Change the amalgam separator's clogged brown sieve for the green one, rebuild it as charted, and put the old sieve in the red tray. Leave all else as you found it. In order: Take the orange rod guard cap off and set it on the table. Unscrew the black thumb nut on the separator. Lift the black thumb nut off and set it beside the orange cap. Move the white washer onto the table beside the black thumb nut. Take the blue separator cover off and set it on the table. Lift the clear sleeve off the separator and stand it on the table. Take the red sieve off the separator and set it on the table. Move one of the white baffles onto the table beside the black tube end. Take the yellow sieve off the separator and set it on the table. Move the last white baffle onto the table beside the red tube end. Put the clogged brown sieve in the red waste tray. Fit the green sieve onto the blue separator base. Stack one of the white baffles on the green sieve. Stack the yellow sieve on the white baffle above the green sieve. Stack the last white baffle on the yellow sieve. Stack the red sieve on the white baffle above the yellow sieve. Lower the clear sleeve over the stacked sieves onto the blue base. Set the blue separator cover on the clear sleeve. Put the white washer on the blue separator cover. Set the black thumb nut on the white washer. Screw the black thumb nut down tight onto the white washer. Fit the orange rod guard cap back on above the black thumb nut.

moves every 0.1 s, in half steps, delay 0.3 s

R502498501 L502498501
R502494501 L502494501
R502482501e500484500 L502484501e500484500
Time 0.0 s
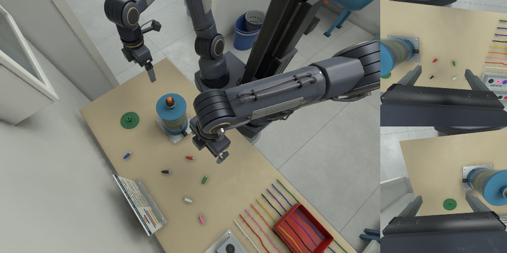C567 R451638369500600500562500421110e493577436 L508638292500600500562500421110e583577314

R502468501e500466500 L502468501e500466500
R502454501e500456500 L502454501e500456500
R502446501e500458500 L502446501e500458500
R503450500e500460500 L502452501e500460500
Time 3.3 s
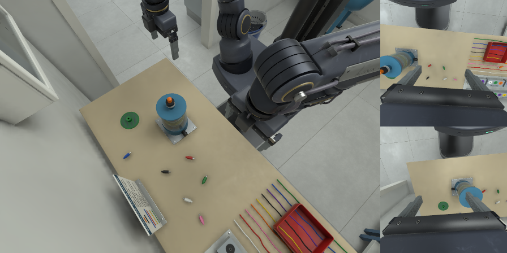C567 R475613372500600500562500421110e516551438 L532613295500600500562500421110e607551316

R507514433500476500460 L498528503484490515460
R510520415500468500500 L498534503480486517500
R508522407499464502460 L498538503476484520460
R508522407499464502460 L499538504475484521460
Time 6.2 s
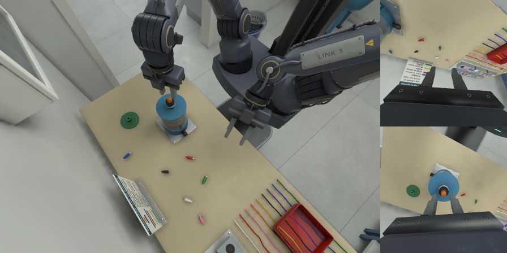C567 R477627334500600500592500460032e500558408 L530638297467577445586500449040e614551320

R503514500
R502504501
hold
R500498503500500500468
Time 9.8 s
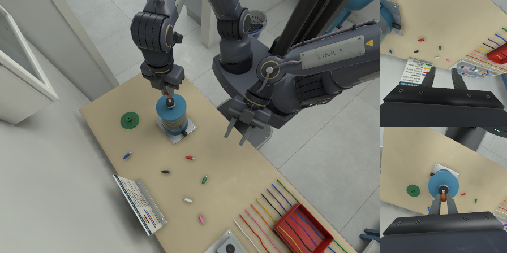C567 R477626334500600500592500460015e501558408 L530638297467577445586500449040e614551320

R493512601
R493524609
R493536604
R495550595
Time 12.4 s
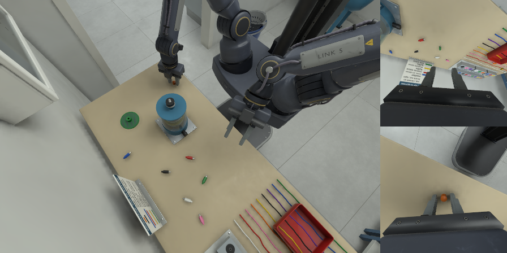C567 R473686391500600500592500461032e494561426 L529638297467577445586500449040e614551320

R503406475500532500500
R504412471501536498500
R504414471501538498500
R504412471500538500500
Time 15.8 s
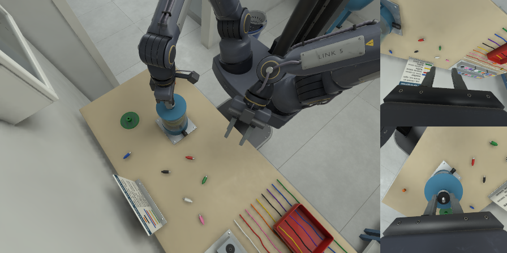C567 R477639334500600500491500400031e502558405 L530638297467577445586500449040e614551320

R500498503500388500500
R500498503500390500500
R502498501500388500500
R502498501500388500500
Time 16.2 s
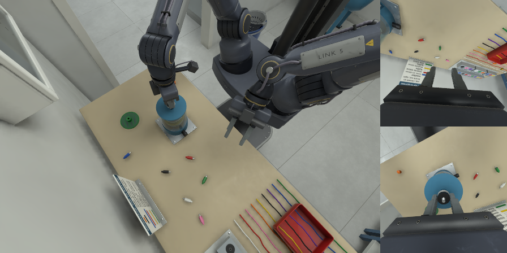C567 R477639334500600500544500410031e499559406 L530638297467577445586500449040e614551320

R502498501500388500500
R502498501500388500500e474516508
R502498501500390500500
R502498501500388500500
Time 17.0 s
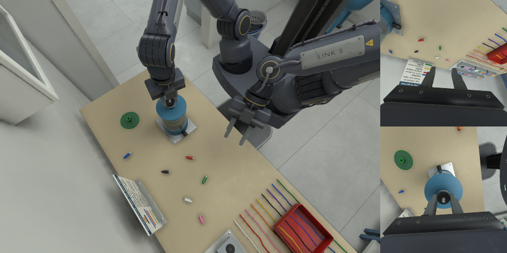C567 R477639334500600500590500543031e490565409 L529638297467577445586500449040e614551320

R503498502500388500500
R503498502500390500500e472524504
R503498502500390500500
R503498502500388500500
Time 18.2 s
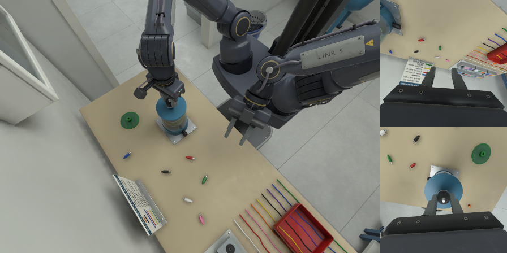C567 R477639334500600500419500559031e480574412 L530638297467577445586500449040e614551320

hold
hold
hold
hold
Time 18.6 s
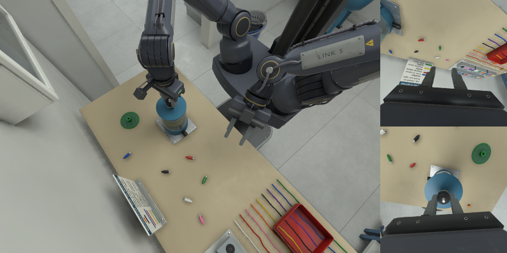C567 R477639334500600500419500559031e480574411 L530638297467577445586500449040e614551320

R500500503500508500500
R502500501500546500500
R502500501499588502500
R502498501499606502500
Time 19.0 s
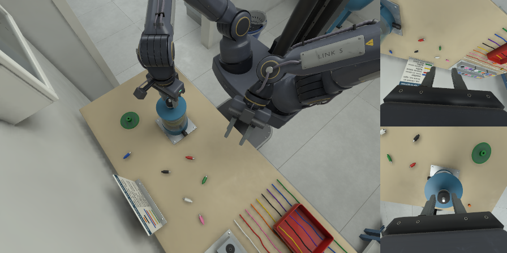C567 R477638334500600501420500560040e480574411 L530638297467577445586500449040e614551320

R502498501500610500500
R502498501500610500500
R502498501500612500500e517486497
R502498501500612500500
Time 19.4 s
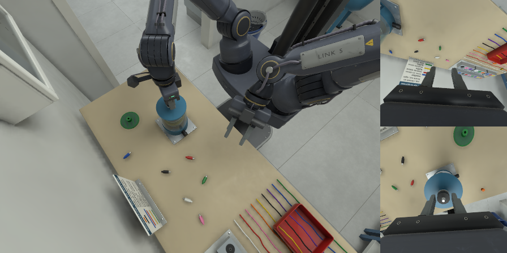C567 R477639334500600500462500593040e483571411 L530638297467577445586500449040e614551320

R500498503500610500500
R502498501500614500500
R502498501500612500500
R502500501500612500500
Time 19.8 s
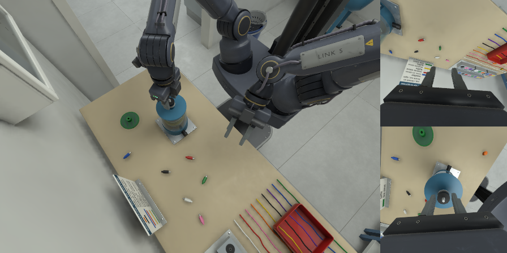C567 R477639334500600500551500586040e487567410 L530638297467577445586500449040e614551320

R502500501500612500500
R502498501500610500500
R500498503500612500500
R500498503500612500500e515492493
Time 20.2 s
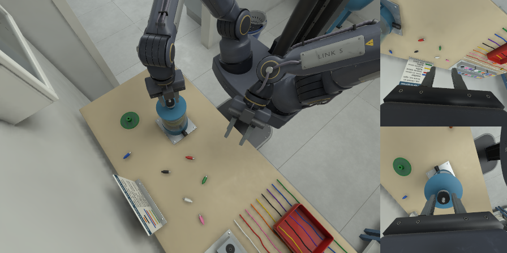C567 R477639334500600500598500519040e492563409 L530638297467577445586500449040e614551320

R502498501500612500500
R502498501500610500500
R502498501500614500500
R502498501500610500500
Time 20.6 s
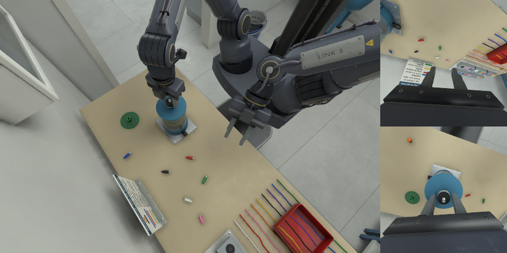C567 R477639334500600500580500440040e496561407 L530638297467577445586500449040e614551320

R502498501500612500500
R502500501500612500500
R502500501500614500500
R500498503500610500500
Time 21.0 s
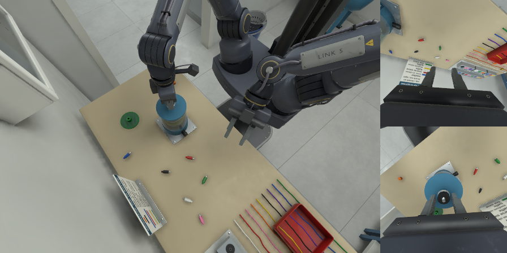C567 R477639334500600500510500401040e501559405 L530638297467577445586500449040e614551320

R500498503500610500500
R502498501500610500500e514496491
R502500501500612500500
R502500501500610500500
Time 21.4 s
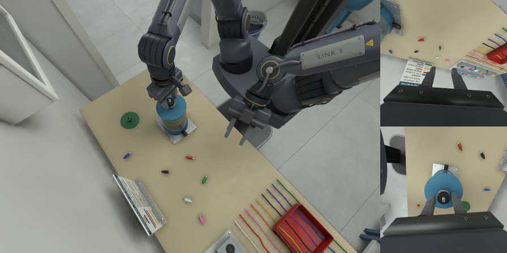C567 R477639334500600500440500420040e506557403 L530638297467577445586500449040e614551320

R503498502500604500500
R502498501500566500500
R500498503502524501500
hold
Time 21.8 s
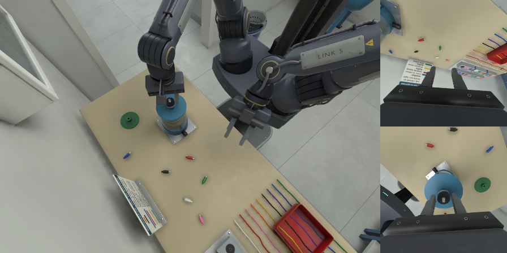C567 R477639334500600500400500500040e509556401 L530638297467577445586500449040e614551320

R502500501500498500460
R502500501
hold
hold
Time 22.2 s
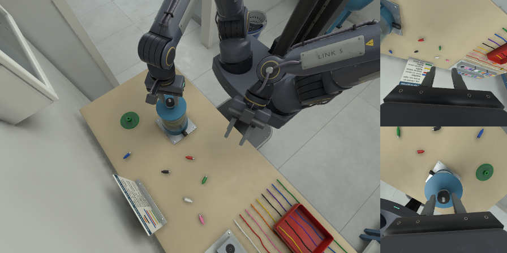C567 R477638334500600501402500520040e511555400 L530638297467577445586500449040e614551320

R502498501500492500500
R502498501500454500500
R502498501500412500500
R502498501500392500500
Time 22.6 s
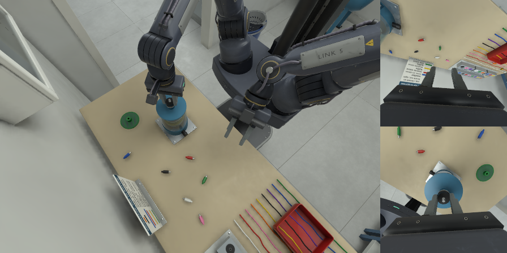C567 R477639334500600500402500518029e511555400 L530638297467577445586500449040e614551320

R502498501498388499500
R502498501498388499500
R502498501500388500500
R502498501500390500500
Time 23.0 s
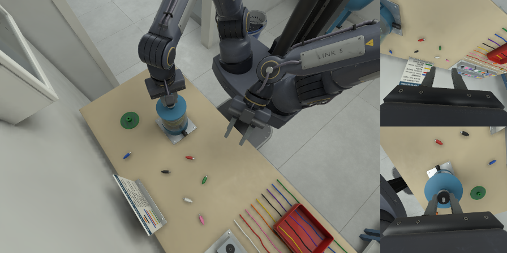C567 R477639334500600501410500456029e508556401 L530638297467577445586500449040e614551320

R502498501500390500500e473510513
R502498501500388500500
R502498501500390500500
R502498501500386500500
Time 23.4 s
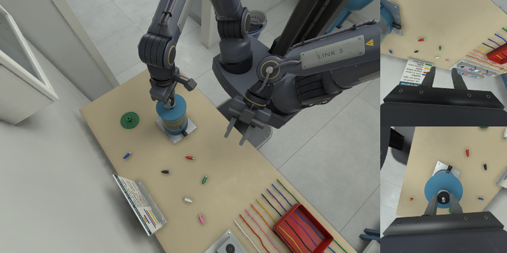C567 R477639334500600500472500404029e504557404 L530638297467577445586500449040e614551320

R502498501500388500500
R502498501500388500500
R502498501500388500500
R502498501500390500500
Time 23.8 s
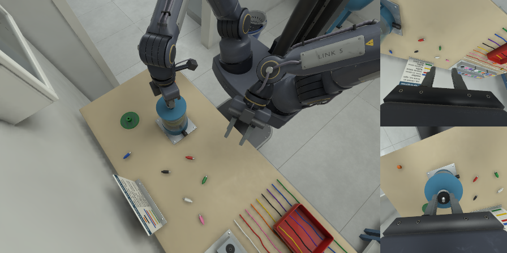C567 R477639334499600500543500410029e499559406 L530638297467577445586500449040e614551320

R502498501500386500500
R502498501500390500500
R502498501500390500500
R502498501500388500500e472518507
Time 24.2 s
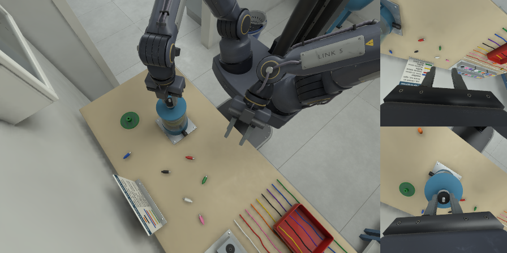C567 R477638334500600500596500472029e495562408 L530638297467577445586500449040e614551320

R502498501500390500500
R502498501500386500500
R502498501500388500500
R502498501500388500500
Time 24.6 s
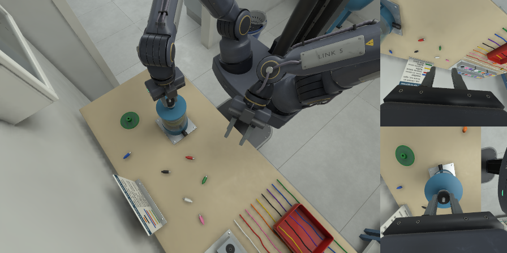C567 R477638334500600500580500560029e491564409 L530638297467577445586500449040e614551320

R502498501500388500500
R502498501500388500500
R502498501500388500500
R502498501500388500500e473526503
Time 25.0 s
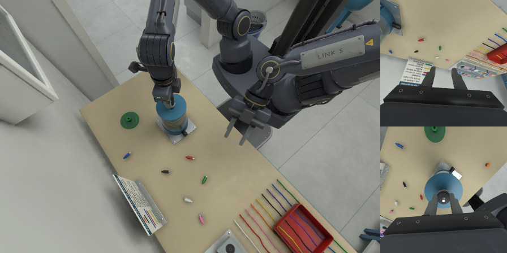C567 R477638334500600500519500598029e486568411 L530638297467577445586500449040e614551320

R502498501500394500500
R502498501500434500500
hold
hold
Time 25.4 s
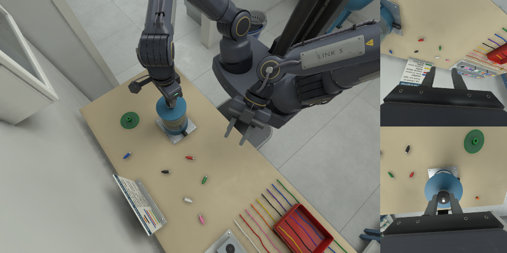C567 R477638334500600500432500573029e481572411 L530638297467577445586500449040e614551320

hold
R502498501500500500511
hold
hold
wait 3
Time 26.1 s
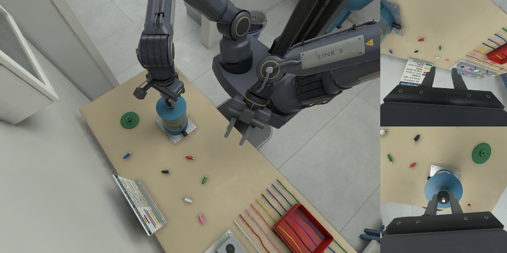C567 R477638334500600500420500559029e479574411 L530638297467577445586500449040e614551320

R503500502500524500500
R503500502500568500500
R502498501499600502500
R502498501499610502500
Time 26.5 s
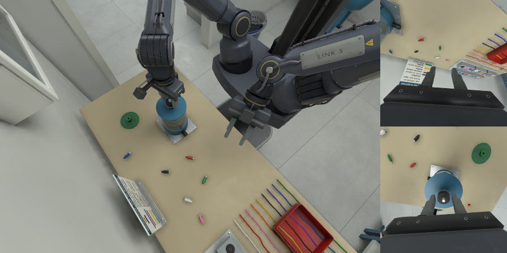C567 R477638334500600500420500559040e479574411 L530638297467577445586500449040e614551320

R500498503500612500500
R500498503500614500500
R502498501500612500500e516488495
R502498501500610500500
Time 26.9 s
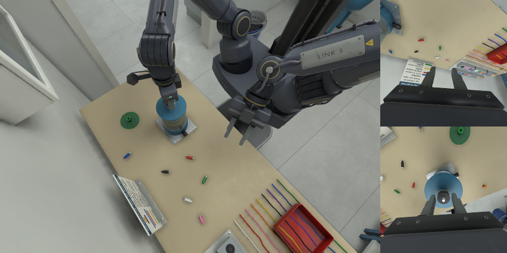C567 R477638334500600500481500598040e484570411 L530638297467577445586500449040e614551320

R502498501500612500500
R502498501500614500500
R502498501500612500500
R502500501500610500500
